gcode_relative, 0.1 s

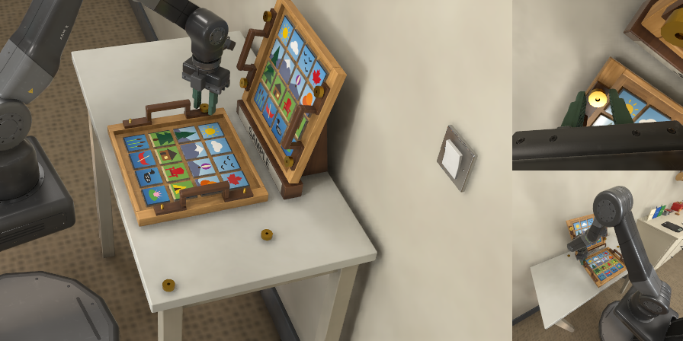R 573 27 869, 0 0 -100, 45 -89 0, 33. Base. Camera -175 -1270 2019, 43 60 -67, 85 -52 8

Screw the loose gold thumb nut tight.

G91 G1 X0.8 Y-0.1 Z-0.3 A0.0 B0.0 C12.5 S33.3
